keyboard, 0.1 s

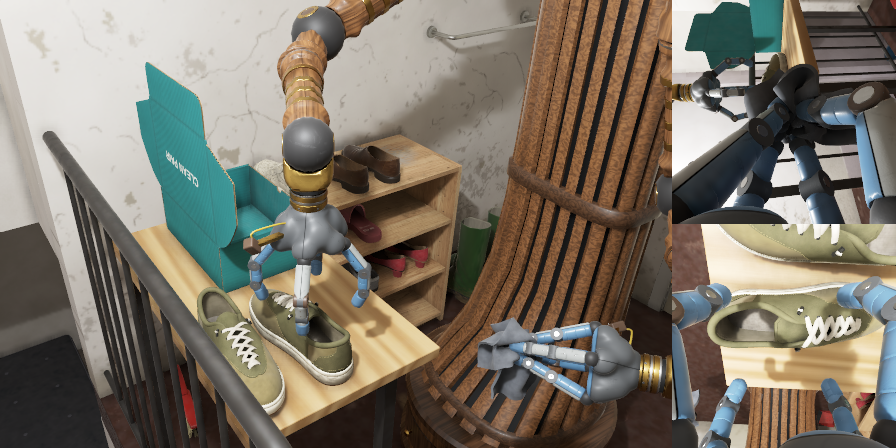R -39 647 849, 0 100 0, 10 0 99, 145, tips 0 -82 179, 82 0 179, 0 82 179, -82 0 179. L 328 716 790, -91 12 40, 37 70 61, 19, tips 0 30 172, 15 13 185, 3 -8 183, -12 7 184. Base. Camera 777, 1 51 86, 100 -1 0

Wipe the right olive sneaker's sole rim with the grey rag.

L> d7 f7 s4 i1 j2 x15
